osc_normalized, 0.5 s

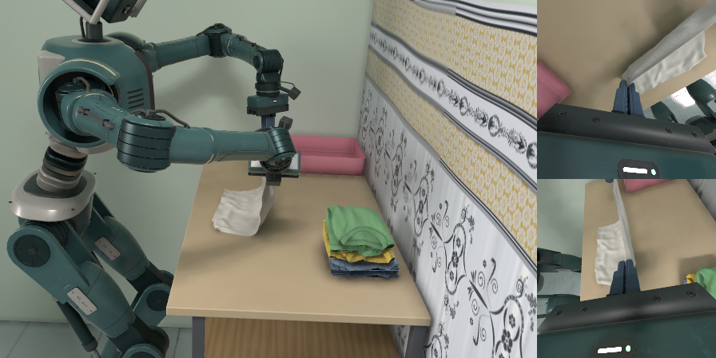R 452 -145 163, 3 79 -62, 100 -5 -1, 2. L 458 105 175, 6 -7 -100, -79 -62 -1, 2. Base. Camera 340 -1385 646, 8 93 -37, 100 -6 6

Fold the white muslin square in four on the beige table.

[0.056, 0.000, -0.056, 0.000, 0.000, 0.000, 1.00, 0.059, -0.007, -0.058, -0.007, -0.010, 0.008, 1.00, 0.000, 0.000, 0.000]
